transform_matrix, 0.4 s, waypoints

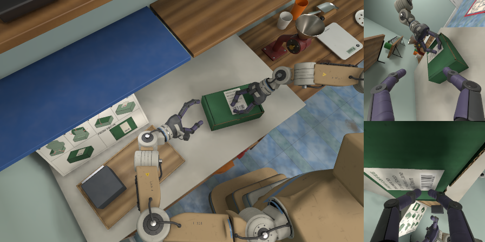R 471 109 934, 4 65 -76, -100 5 -1, 13, tips 0 -14 146, 0 15 147. L 465 286 1017, 30 -92 -24, -57 3 -82, 79, tips 0 48 146, 0 -48 146. Base. Camera 126 478 1874, 36 -13 -93, -34 -94 0
right matrix: -0.032 -0.999 0.041 0.471 -0.760 0.051 0.648 0.109 -0.649 -0.010 -0.760 0.934; gripper: 0.013; thumb: 0.000 -0.014 0.146; index: 0.000 0.015 0.147
left matrix: -0.765 -0.570 0.299 0.465 -0.384 0.030 -0.923 0.286 0.517 -0.821 -0.242 1.017; gripper: 0.079; thumb: 0.000 0.048 0.146; index: 0.000 -0.048 0.146
base: 0.000 0.000 0.000

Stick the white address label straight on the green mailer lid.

right matrix: -0.039 -0.999 0.031 0.516 -0.765 0.050 0.642 0.107 -0.643 0.002 -0.766 0.939; gripper: 0.014; thumb: 0.000 -0.016 0.147
left matrix: -0.764 -0.571 0.299 0.466 -0.384 0.030 -0.923 0.286 0.518 -0.820 -0.242 1.016
